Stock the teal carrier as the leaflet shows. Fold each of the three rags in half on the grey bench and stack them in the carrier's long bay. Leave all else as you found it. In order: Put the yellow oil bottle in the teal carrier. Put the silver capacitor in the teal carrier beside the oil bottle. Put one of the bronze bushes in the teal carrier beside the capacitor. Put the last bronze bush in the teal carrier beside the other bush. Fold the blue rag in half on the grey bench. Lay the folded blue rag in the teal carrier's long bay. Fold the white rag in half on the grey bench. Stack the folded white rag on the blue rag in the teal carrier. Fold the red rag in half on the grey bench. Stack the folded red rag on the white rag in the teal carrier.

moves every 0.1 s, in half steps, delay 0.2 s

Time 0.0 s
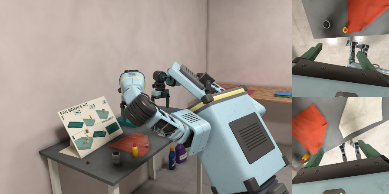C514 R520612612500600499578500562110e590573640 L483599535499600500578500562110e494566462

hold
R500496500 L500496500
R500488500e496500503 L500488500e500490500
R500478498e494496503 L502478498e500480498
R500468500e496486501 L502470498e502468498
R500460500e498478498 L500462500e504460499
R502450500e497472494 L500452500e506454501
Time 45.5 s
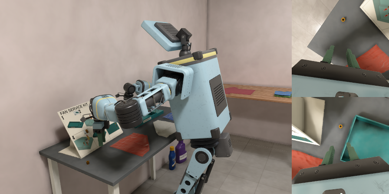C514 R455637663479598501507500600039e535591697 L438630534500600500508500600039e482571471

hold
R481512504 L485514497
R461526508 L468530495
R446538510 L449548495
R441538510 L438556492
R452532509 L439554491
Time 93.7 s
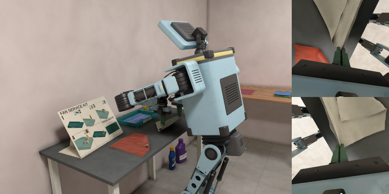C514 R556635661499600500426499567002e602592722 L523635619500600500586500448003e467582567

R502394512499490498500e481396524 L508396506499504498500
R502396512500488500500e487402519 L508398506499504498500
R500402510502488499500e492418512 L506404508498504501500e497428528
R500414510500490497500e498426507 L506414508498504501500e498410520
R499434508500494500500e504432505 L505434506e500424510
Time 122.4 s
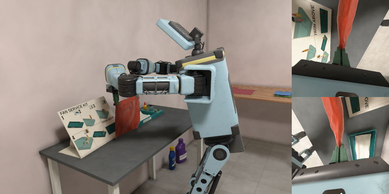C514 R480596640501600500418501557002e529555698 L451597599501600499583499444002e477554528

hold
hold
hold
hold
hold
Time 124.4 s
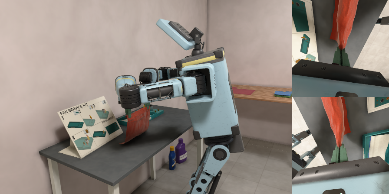C514 R504619623500600500417500556002e529569697 L475619582499600500583500444002e482565508

R572560452 L572560450
R567558454 L567558454
R560550459 L560552459
R547538469 L546538467
R531526479 L533526478
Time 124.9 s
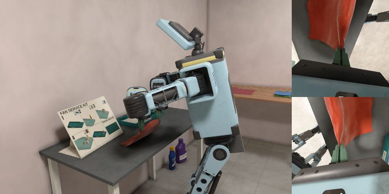C514 R520633612500600501417500556002e528579689 L492633571500600500583500444002e489572495

R516512490 L516514490
hold
R500500500
hold
hold
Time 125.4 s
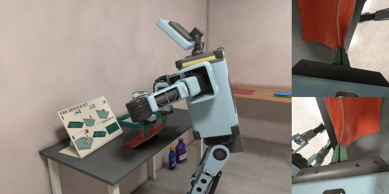C514 R525636609500600500417500556002e528582686 L496637568500600500583500444002e491574492

hold
R474502511 L475502508
R446506522 L450506521
R427512533 L431512532502502499500
R419518540499500503500 L422518539e479500539
R422524543 L426524542
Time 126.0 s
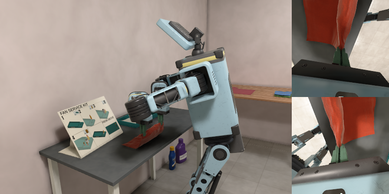C514 R513638614501600500417500556002e529581689 L485639573501600500582500443002e489574496

R430530543 L432530542
R438536542 L440536541
R444538540e504502507 L447536537
R455540530 L459538529
R468538519 L471540520
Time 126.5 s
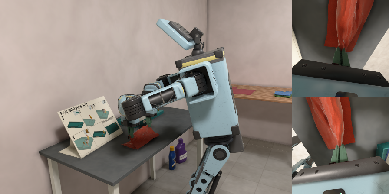C514 R496646624500600500417500556002e531582693 L469646583500600500582500443002e484577509

R481538513 L481538513
R485532511500500500512 L485532511501500502512
R486520509 L488518508
R488506508500500500515 L488506508500500500521
R490500508 L488500508
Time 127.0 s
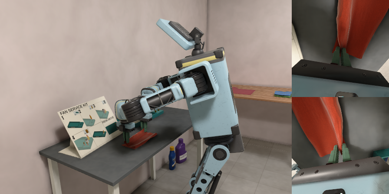C514 R490655629500600500417500556021e532585692 L463655587500600500582500443021e484582515

R490498508500500500514 L490500508500500500514
R488498508 L490498508
R488500508 L490498508
L493500504
hold
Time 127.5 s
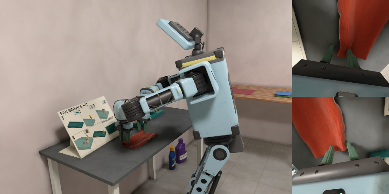C514 R487655631500600499417500556041e532585692 L460655589500600500582500443042e483582518

hold
R505472496 L505474496
R513448489 L513450489
R543454471 L540454468e504472454
R577478453e497496499 L571476446
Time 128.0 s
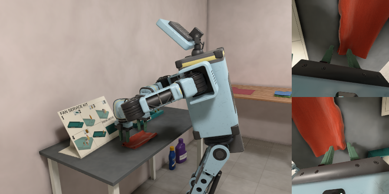C514 R489648629499600499417500556041e531582693 L462648588500600501582501443042e483579516

R587490445 L581490439
R579494448 L576496443
R562502460 L561502456
R542500473502502499500 L538502470
R521500487 L518500485
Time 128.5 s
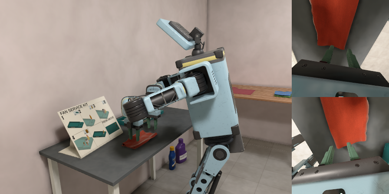C514 R509646617499600500417499556041e531584691 L481646574500600501582501443042e488577499

hold
hold
hold
hold
R501502502500498500500 L498502501
